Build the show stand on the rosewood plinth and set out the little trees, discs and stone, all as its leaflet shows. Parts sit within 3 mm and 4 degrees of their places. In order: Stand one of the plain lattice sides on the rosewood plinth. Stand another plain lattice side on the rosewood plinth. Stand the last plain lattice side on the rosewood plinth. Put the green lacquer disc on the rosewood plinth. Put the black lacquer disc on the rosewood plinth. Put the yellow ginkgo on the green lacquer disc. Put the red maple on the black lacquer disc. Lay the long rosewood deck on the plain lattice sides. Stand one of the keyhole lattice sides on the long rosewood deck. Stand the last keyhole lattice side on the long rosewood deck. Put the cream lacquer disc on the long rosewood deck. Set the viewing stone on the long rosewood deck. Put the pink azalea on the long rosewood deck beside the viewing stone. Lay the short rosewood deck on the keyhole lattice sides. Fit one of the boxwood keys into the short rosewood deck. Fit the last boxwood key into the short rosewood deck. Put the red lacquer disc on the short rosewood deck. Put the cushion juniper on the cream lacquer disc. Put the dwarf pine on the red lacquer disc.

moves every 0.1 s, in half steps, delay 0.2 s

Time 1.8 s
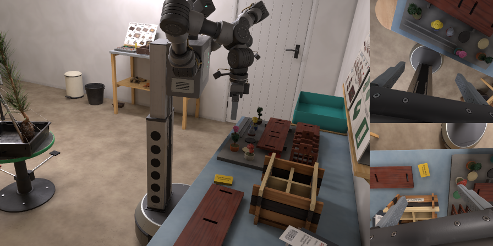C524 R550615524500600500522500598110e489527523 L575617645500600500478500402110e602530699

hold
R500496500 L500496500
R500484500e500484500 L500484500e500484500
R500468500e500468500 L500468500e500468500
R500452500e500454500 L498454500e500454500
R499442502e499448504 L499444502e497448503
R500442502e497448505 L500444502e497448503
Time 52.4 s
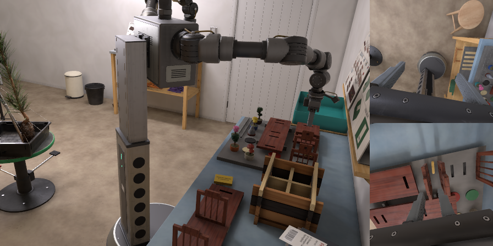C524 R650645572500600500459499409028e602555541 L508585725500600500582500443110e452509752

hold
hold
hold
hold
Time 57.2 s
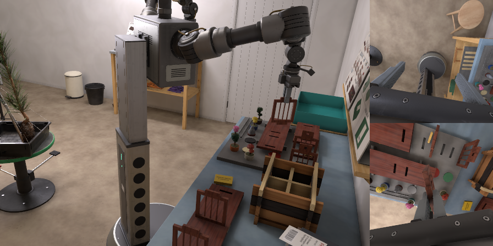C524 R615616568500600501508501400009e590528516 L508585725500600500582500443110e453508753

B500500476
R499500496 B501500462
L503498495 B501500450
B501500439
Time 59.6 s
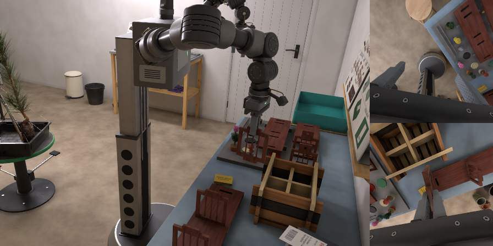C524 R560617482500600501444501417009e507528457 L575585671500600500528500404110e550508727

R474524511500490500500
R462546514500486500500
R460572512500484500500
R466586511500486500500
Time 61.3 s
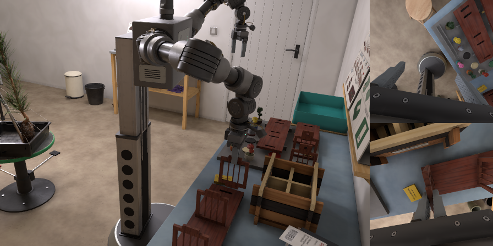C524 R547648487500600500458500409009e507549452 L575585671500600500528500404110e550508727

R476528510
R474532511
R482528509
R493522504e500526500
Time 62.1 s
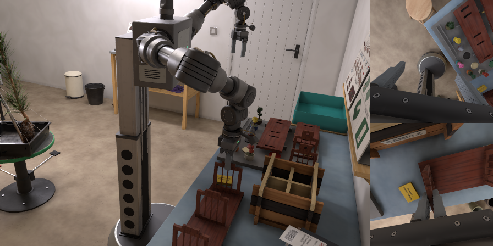C524 R543656489500600500458500409009e506556451 L575585671500600500528500404110e550508727

R500508500500500498500
hold
hold
hold
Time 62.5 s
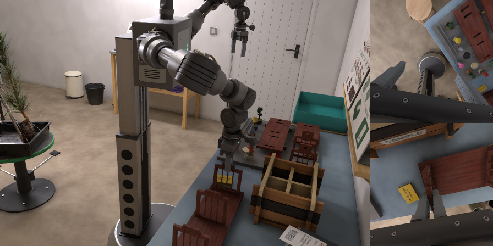C524 R543658489501600499458500409010e506557451 L575585671500600500528500404110e550508727

R498508500500500500519
hold
hold
hold
hold
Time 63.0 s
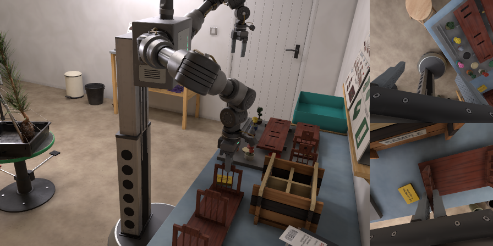C524 R543658489501600499458500409017e507558451 L575585671500600500528500404110e550508727

R500498500
hold
R500498500
hold
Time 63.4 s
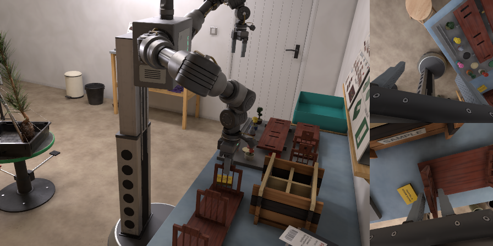C524 R543659489501600499458500409029e506558451 L575585671500600500528500404110e550508727

hold
hold
hold
hold
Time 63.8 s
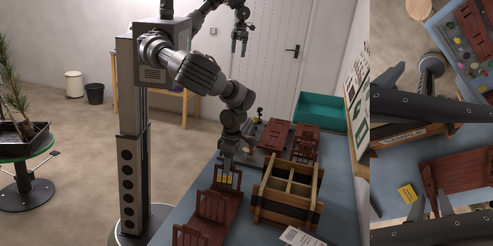C524 R543659489501600499458500409029e506558451 L575585671500600500528500404110e550508727

hold
hold
hold
hold
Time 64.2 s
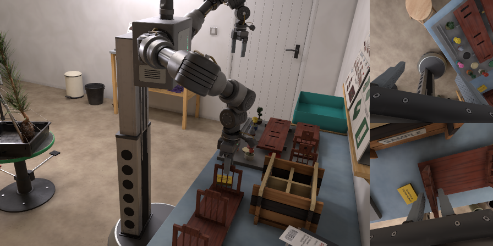C524 R543659489501600499458500409029e506558451 L575585671500600500528500404110e550508727

R500488500
R500472502500500502540
R511446512500502502540
R525430525500506502540
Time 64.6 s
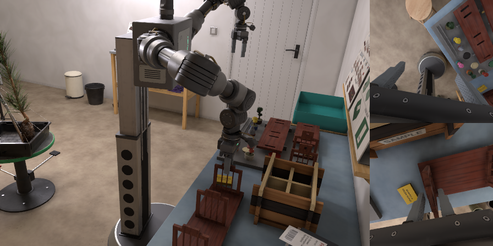C524 R543657489501600499458500409029e506557451 L575585671500600500528500404110e550508727

R547430546500512500535
R561446563500516500500
R575466576500518502500
R582482580500520502500e598482568
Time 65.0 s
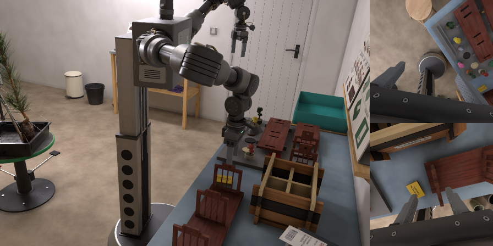C524 R550644496501600500452500412074e514550455 L575585671500600500528500404110e550508727

R585492581500522500500e595490573
R584494580500522500500e588494577
R583496582500522500500e582500580
R583500582500522500500e577504583
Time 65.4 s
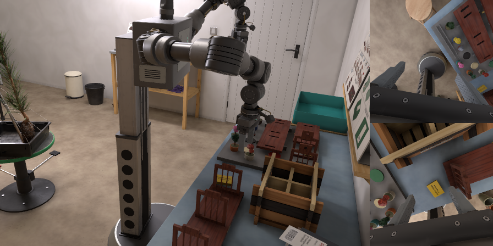C524 R567641512500600500440500420074e532547469 L575585671500600500528500404110e550508727

R583504582500522498500e572510587
R582512580500520498500e563512585
R577528575501518498500
R571552568500518500500
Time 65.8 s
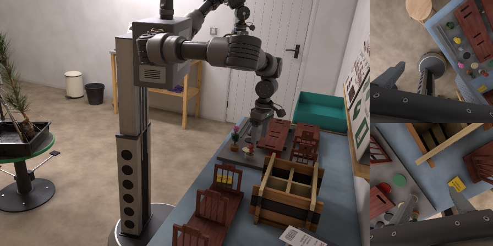C524 R583642528500600500429500430074e547548486 L575585671500600500528500404110e550508727

R560574557500516500500
R546592544500512498500
R538602534500508498500
R532600529500508498500
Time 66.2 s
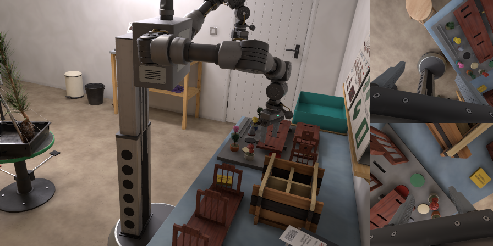C524 R594653539499600500422499437074e556559503 L575585671500600500528500404110e549509727

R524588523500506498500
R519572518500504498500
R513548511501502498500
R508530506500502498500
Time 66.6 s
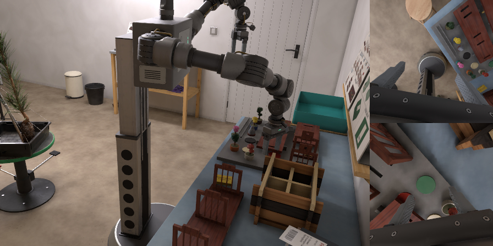C524 R600672545499600500419499441074e558572514 L575585671500600500528500404110e549509727

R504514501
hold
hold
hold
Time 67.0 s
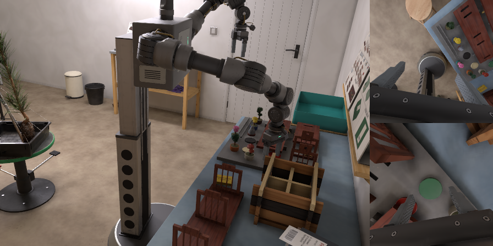C524 R602676546500600499419500442074e558576517 L575585671500600500528500404110e550509727

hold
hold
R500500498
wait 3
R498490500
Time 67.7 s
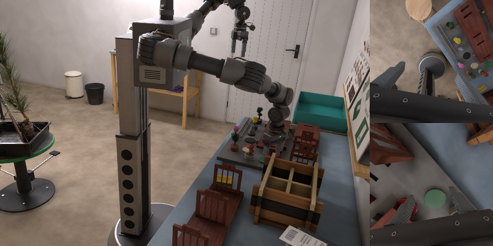C524 R602676546500600499419500442074e558576516 L575585671500600500528500404110e550509727

R496478501500504500500
R494464508502512500500
R487454514502520500500
R482446519500528500500
R479450522500532500500e501470489
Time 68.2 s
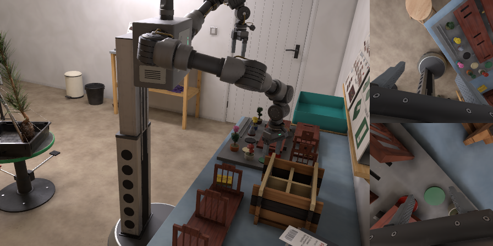C524 R600670547500600500415500448074e558572513 L575585671500600500528500404110e550509727

R483486521500528500500
R487532514500518502500
R494560508500508502500
R500556500
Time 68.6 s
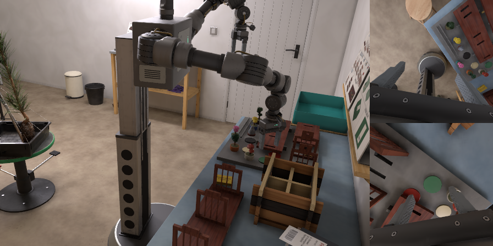C524 R597666551501600500407501463074e558571513 L575585671500600500528500404110e550508727

R500542500
R498526499
hold
R500502500
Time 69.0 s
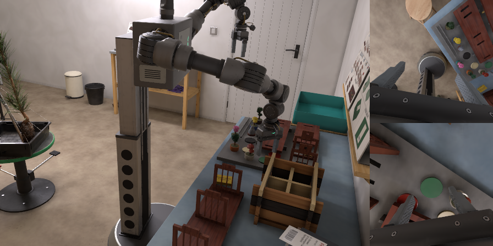C524 R597676551500600500406500465074e558577515 L575585671500600500528500404110e550508727

hold
hold
hold
R500508500
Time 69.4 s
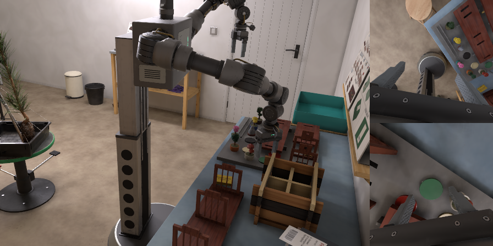C524 R597676551500600500406500465074e558577515 L575585671500600500528500404110e550508727

R500516500500502500500
R500526500
R500530500
R500528500
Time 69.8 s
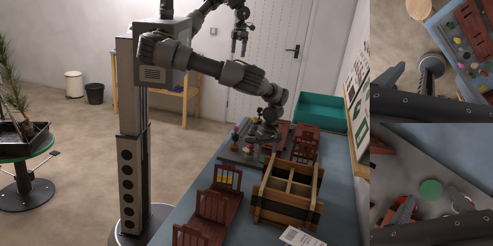C524 R597680551500600500406500466074e557579516 L575585671500600500528500404110e550508727

R500518500
hold
R500502500
hold
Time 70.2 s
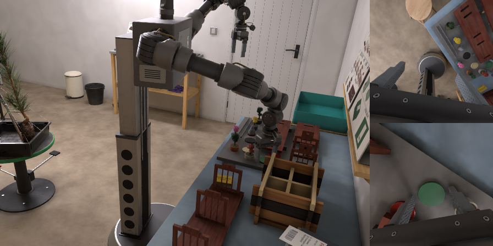C524 R597683551500600500406500466074e557582518 L575585671500600500528500404110e550508727

R500500500500500500460
R500500500500500500460
R500500500500500500460
R500500500500500500460
R500500500500500500490
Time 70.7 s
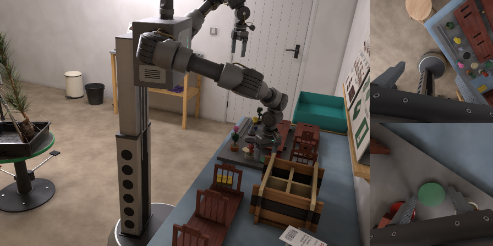C524 R597683551500600500406500466057e557582518 L575585671500600500528500404110e550508727

R500500498500500500490
R500500498500500500490
hold
R500500500
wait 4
R500488500
R500472500
R500448500
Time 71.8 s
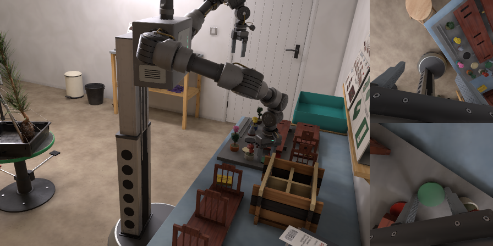C524 R597683551500600500406500466057e557582518 L575585671500600500528500404110e550508727

R498432499
R495416489
R488410476500498500500e499434455
R479406458500494500500
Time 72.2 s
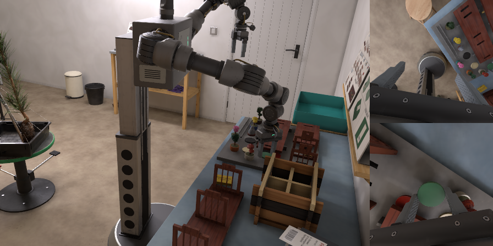C524 R597673551500600500406500466057e558574513 L575585671500600500528500404110e550508727

R473406443500492502500e485420432
R470404433500492502500e475410428
R468406430500492502500e468412430
R460424417500492502500
